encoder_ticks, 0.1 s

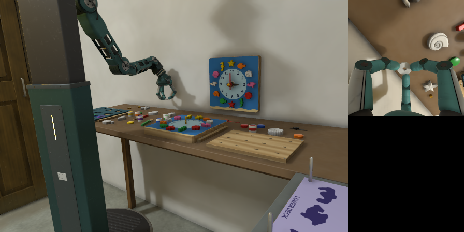R joints 12 27 72 -36 -82 -114, 536 -161 75, 0 0 -100, -21 98 0, 25, tips 0 -24 136, 16 9 137, -17 10 136. Torso joints 755. Base. Camera -876 -833 325, 89 39 -22, 39 -92 -6
2182,2353,2865,1633,1119,754,25,0,-24,136,16,9,137,-17,10,136,755,0,0,2048

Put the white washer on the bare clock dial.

2229,2303,2992,1649,1076,680,10,0,-20,134,11,6,134,-13,7,134,755,0,0,2048
